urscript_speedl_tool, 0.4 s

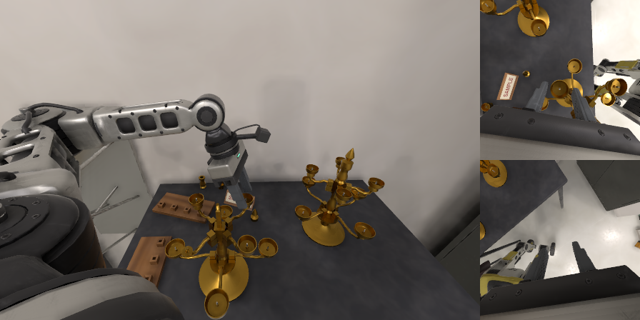R 418 189 -71, 7 98 18, 93 0 -37, 47. L 10 309 323, 33 94 -8, -24 0 -97, 47. Base. Head 42 33. Camera 557, 0 54 84, 100 0 0

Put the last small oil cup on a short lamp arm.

speedl(in_tool([0.000, 0.000, 0.000, 0.00, 0.00, 0.00]), a=5) # right
rq_move(145) # right
speedl(in_tool([-0.107, -0.069, -0.079, 0.10, 0.09, -0.31]), a=5) # left
rq_move(126) # left
set_base([0.000, 0.000, 0.000])
set_head([0.00, 0.00])
